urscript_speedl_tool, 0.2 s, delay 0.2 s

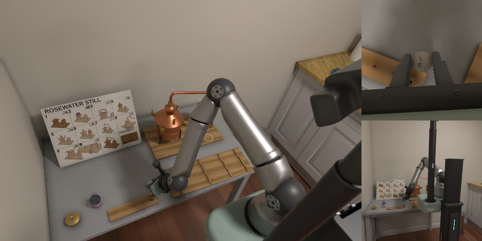R -50 960 555, -48 79 38, 63 0 78, 31. Base. Camera 1038, 6 70 71, 100 -9 0

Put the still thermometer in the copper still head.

speedl(in_tool([0.165, 0.182, -0.103, 0.00, 0.00, 0.00]), a=5)
rq_move(255)
set_base([0.000, 0.000, 0.00])
